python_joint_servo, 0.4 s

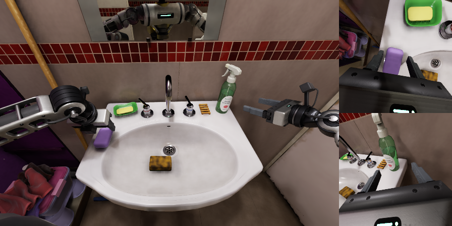R joints 40 41 -36 85 -87 38 -42, 612 -170 949, 64 70 -34, 74 -67 0, 84. L joints 0 72 -8 130 -131 86 60, 379 368 888, 37 17 -91, 35 -94 -3, 64. Torso joints 398. Base. Head 17 42. Camera 120 24 1278, 71 22 -67, 29 -96 0
right.servo_j([0.695, 0.723, -0.632, 1.480, -1.516, 0.663, -0.741])
right.gripper.move(0.084)
left.servo_j([0.005, 1.251, -0.139, 2.268, -2.279, 1.493, 1.049])
left.gripper.move(0.064)
torso.move(0.398)
base.move(0.000, 0.000, 0.000)
head.move(0.296, 0.731)

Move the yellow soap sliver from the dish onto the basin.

right.servo_j([0.695, 0.724, -0.632, 1.482, -1.517, 0.663, -0.740])
left.servo_j([0.557, 0.958, -0.451, 1.951, -2.412, 1.756, 1.007])
left.gripper.move(0.094)
